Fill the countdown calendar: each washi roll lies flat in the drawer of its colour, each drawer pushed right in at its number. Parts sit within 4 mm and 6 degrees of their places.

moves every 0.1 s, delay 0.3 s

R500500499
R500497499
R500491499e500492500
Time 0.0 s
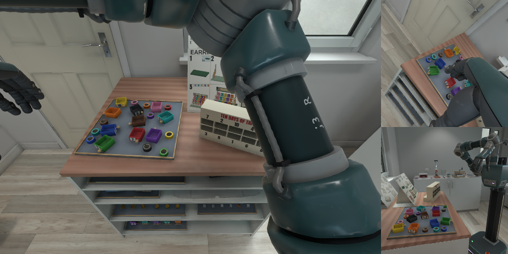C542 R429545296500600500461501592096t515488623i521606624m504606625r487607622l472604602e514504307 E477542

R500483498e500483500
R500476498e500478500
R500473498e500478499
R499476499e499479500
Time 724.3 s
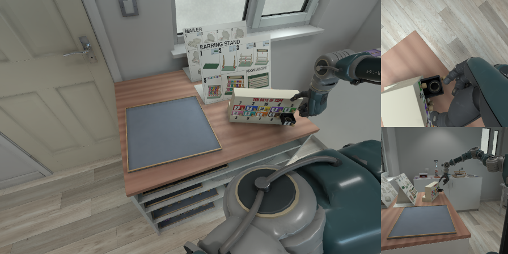C548 R609611376477579557558558443036t515512624i515582625m506544575r490540566l478539560e603527285 E450548

R504511498497486488500
R503512498497486488500
R503512498498486487500
R504513497500486487500
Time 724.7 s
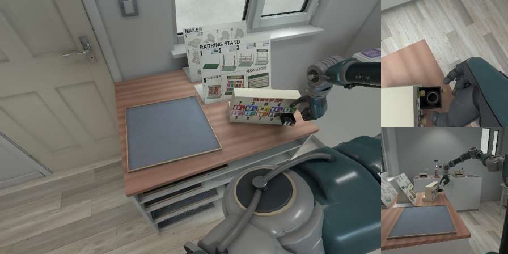C548 R612616375480586547577544454036t515512624i515582625m506544575r490540566l478539560e601527288 E450548

R504512497500486488500
R502510498500489490500e498502506
R501507499500492493500e499504505
R500504499501496496500
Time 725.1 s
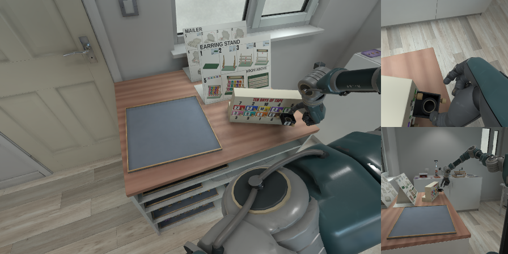C548 R615622373486590541592527471036t515512624i515582625m506544575r490540566l478539560e599525291 E450548

hold
hold
hold
hold
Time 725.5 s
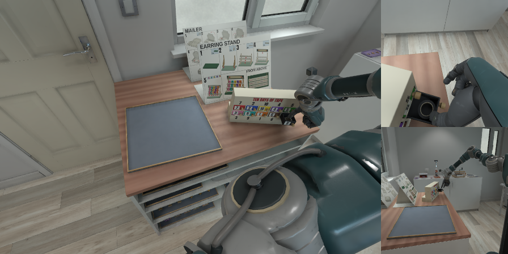C548 R615625373490591540596519481036t515512624i515582625m506544575r490540566l478539560e599525292 E450548

Re505509497
Re510518492
Re511522490
Re510523491
Re510525490
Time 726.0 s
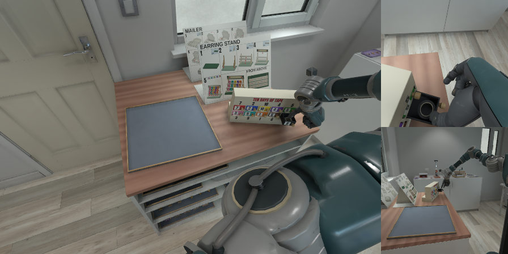C548 R616625373490591541596519480036t515512624i515582625m506544575r490540566l478539560e600526291 E450548

R498500499e509526490
Re508527490
Re506525493
R499500499e505527494
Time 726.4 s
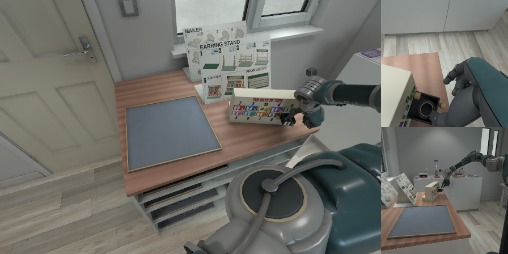C548 R615625373490591541596519480036t515512624i515582625m506544575r490540566l478539560e604535286 E450548

Re504523494
hold
hold
hold
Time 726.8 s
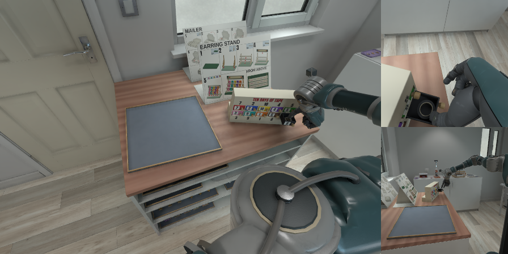C548 R615625373490591541596519481036t515512624i515582625m506544575r490540566l478539560e607545281 E450548

hold
R500504504
R501510508
R502513509
R503512506
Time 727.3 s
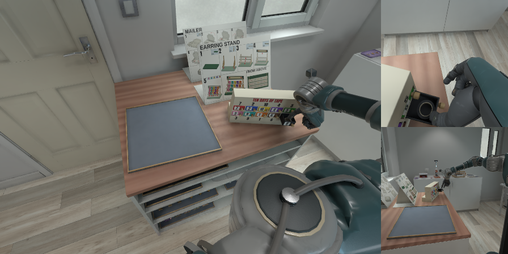C548 R615625373490591541596519481036t515512624i515582625m506544575r490540566l478539560e608549280 E450548

R503511504
R503510503
R502506504
R502502505e498507507
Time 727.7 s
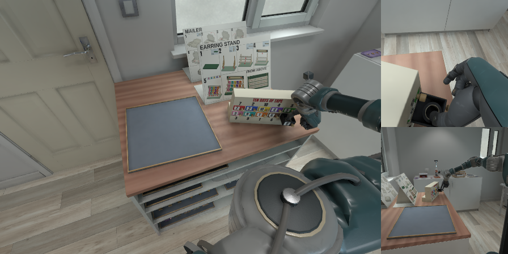C548 R617630376490591541596519481036t515512624i515582625m506544575r490540566l478539560e607550284 E450548

R501500505
R501499504
R500498503
hold
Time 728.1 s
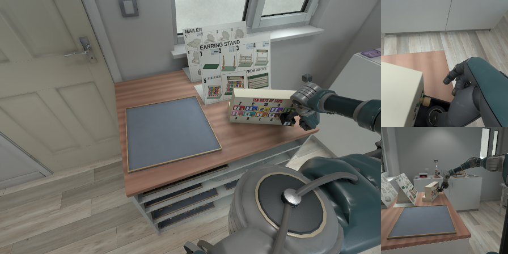C548 R618633378490591541596519481036t515512624i515582625m506544575r490540566l478539560e606551287 E450548

R496493498
R493486494
R492481492499503501500
R492480492499507502500
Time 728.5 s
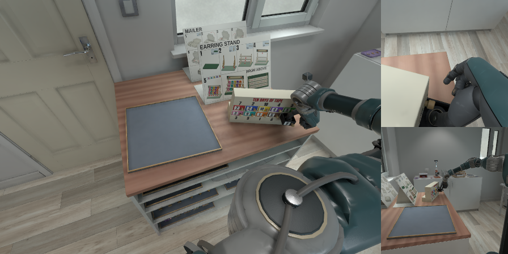C548 R619632380490591541596519481036t515512624i515582625m506544575r490540566l478539560e606552288 E450548

R491481494498511503500
R490483495498514504500e498503507
R492487497498512503500
R495491498499508502500
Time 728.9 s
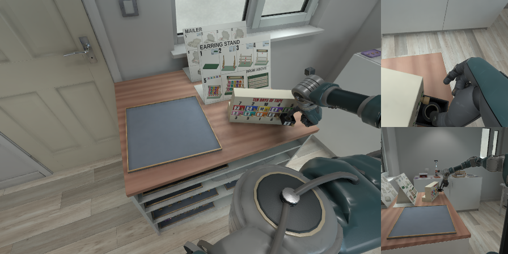C548 R616626377491591541595520476036t515512624i515582625m506544575r490540566l478539560e606549285 E450548

R497496498
hold
R499499499500500500500
hold
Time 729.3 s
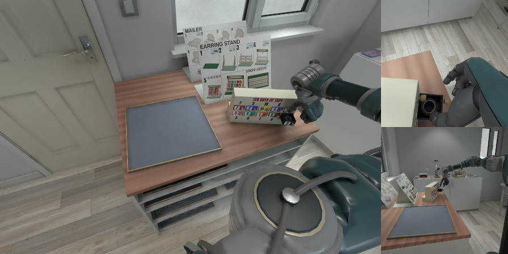C548 R614620376494592540589523460036t515512624i515582625m506544575r490540566l478539560e606549286 E450548

R499500500
R500502500500498499500
R501505501501495499500
R504509501501490497500
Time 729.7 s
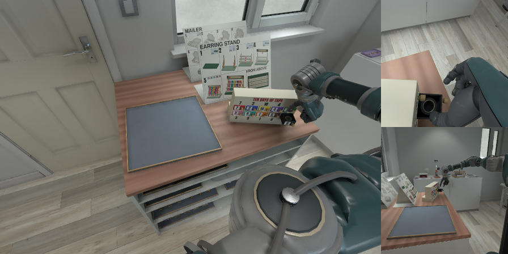C548 R614620376494592540588524459036t515512624i515582625m506544575r490540566l478539560e606549287 E450548

R506513502502487496500
R506515503502487496500
R506514503501490497500
R505513503501494498500e499506505
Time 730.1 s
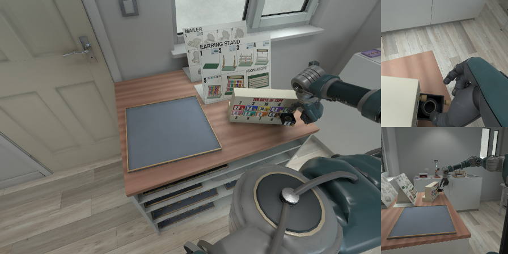C548 R615622376492591540591522466036t515512624i515582625m506544575r490540566l478539560e606549286 E450548

R503512504e498507507
R502510504e498508508
R502509504
R502505504
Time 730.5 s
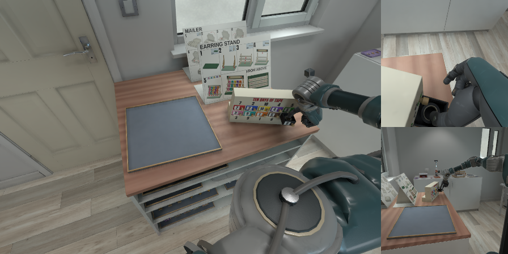C548 R618628378490591540596519481036t515512624i515582625m506544575r490540566l478539560e606550285 E450548

R501502504
R499499503
R498497500
R496491496
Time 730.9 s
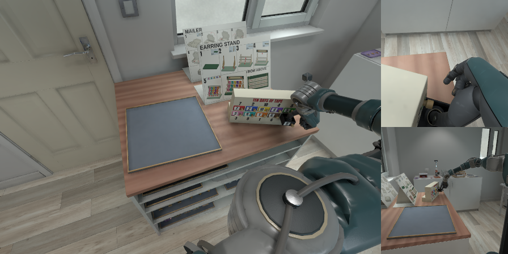C548 R619633380490591541596519481036t515512624i515582625m506544575r490540566l478539560e606552287 E450548

R493485493500501500500
R491481492499504501500
R491481492499508502500
R491482493498512504500e499500503
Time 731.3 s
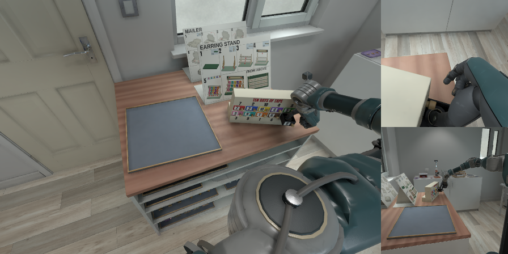C548 R619631380490591541596519481036t515512624i515582625m506544575r490540566l478539560e606552287 E450548

R491484494498514504500e498503506
R493488496499511503500
R495492498499507502500
R497495499
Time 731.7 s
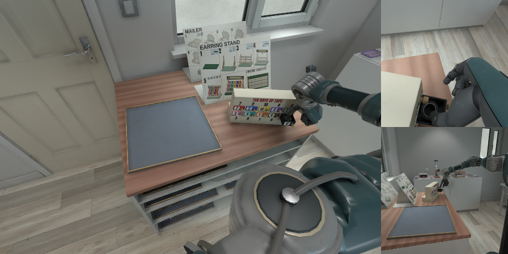C548 R616624377492591540593521470036t515512624i515582625m506544575r490540566l478539560e606549286 E450548

R498498499
R499499499500500500500
hold
R499499499500501500500t500498500i500502500
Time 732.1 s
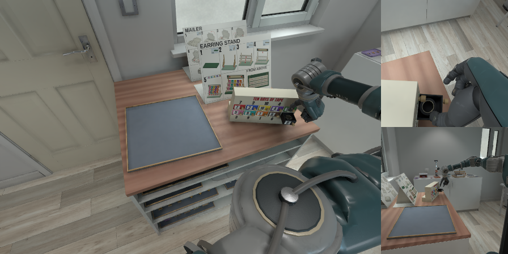C548 R614619376494592540588524459036t515512624i515582625m506544575r490540566l478539560e606548287 E450548

R499498498500503502500t500492500i500507500
R500495497500506504500t500487500i500513500
R501491494501510507500t500484500i500516500
R501489491501514509500t500487500i500512500
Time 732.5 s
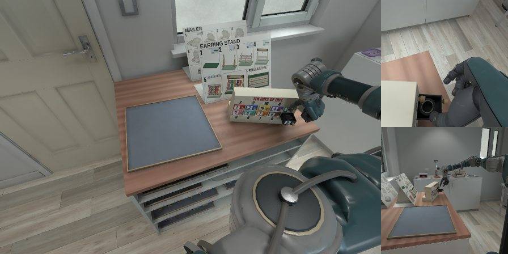C548 R614619375494592539588524458038t515511624i515583625m506544575r490540566l478539560e606548287 E450548

R501488490501516510500e501505498
R501487491501516510500e501506498
R501487492502516509500e502508495
R500488493503516509500
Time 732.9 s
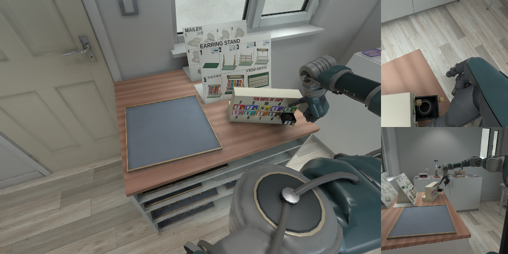C548 R615615373490590542577533445065t515493624i515601625m506544575r490540566l478539560e606548285 E450548

R497490496504516509500
R496492499504516509500
R494495504505516508500
R493499506506516508500
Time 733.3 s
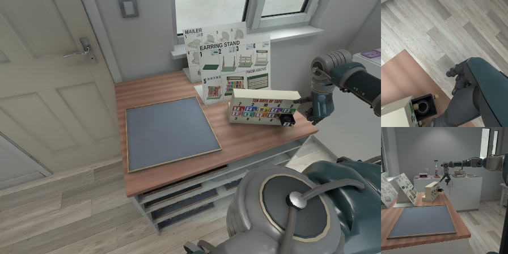C548 R615612370489587548557545431066t515492624i515601625m506544575r490540566l478539560e607553282 E450548

R492502508506517508500
R493505509506517507500e498513506
R493507510507516506500
R493508509507516506500
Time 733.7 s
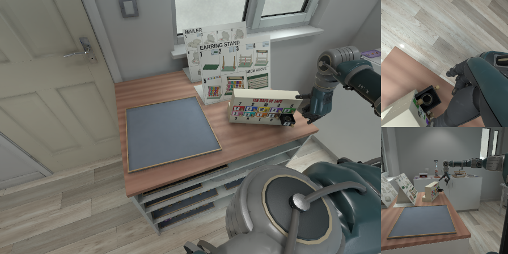C548 R613610372491582557533556424066t515492624i515601625m506544575r490540566l478539560e607555282 E450548

R492507509508516506500
R493507508508515505500
R494506506506511504500
R496504503503508503500
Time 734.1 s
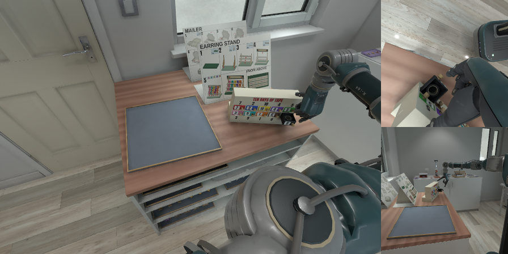C548 R611612377498575566509566425066t515492624i515601625m506544575r490540566l478539560e607559283 E450548

R497501502502504501500
hold
R499500499
hold
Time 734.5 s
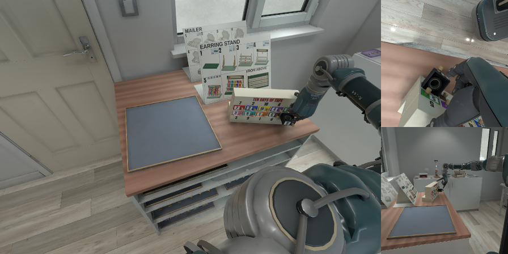C548 R610614380505570571494571430066t515492624i515601625m506544575r490540566l478539560e607561282 E450548

hold
hold
R499502500501500500500
R499506500502500499500
R499510499503499499500e499510499
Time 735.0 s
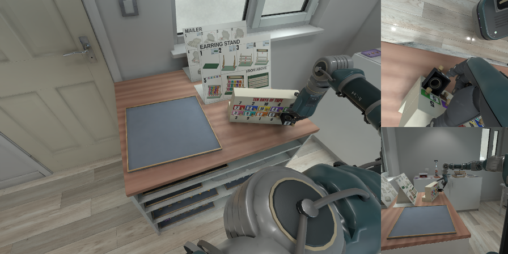C548 R610614380505570571494572431066t515492624i515601625m506544575r490540566l478539560e607561282 E450548

R498512499504499500500e500509495
R498513499504500500500e500508495
R499513498504500499500t500505501
R499512499503500499500t500509503
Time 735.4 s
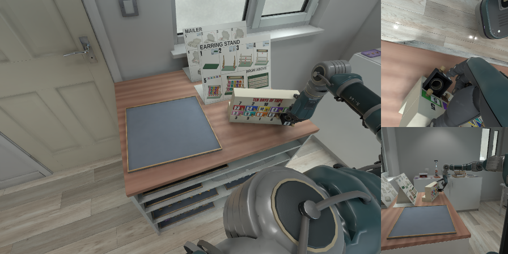C548 R610618380505567574495574433068t515490624i515601625m506544575r490540566l478539560e607564281 E450548

R498510500502500500500t500514504
R499506500502500500500t500518505
R499502501503500500500t500522507
R499500501502500499500t500524507
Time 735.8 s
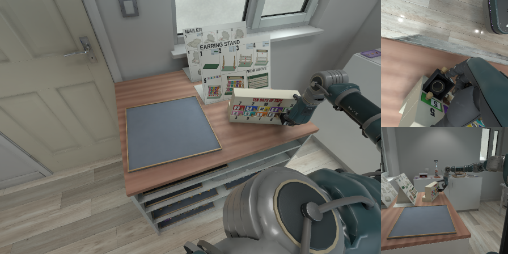C548 R610621380506562579495579439079t515479620i515601625m506544575r490540566l478539560e608566278 E450548

R499500502502500499500t500526506
R499501502502499499500t500526506
R499502501t500526505i501495501
R499502501500500499500t500526505i501493502
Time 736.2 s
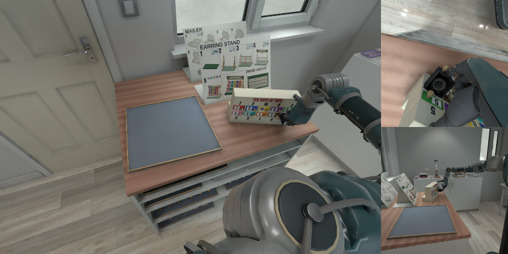C548 R610620381506557582496582443076t515484621i515604624m506544575r490540566l478539560e608568275 E450548

Rt499526505i501492503
R499503500t499527504i501491503
Rt499527504i501489503
Rt499528504i501489503
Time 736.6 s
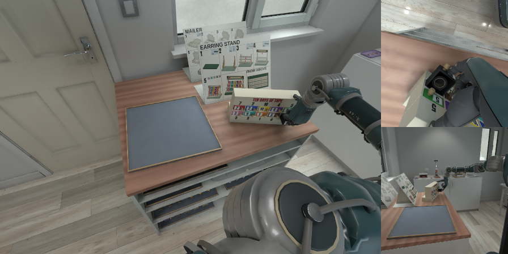C548 R610620382506555583497584445073t516488623i515607623m506544575r490540566l478539560e608568275 E450548

Ri501489503
R499505500500500500500t499529504
R499505501501500500500i501489503
R499505501502499500500t499530504
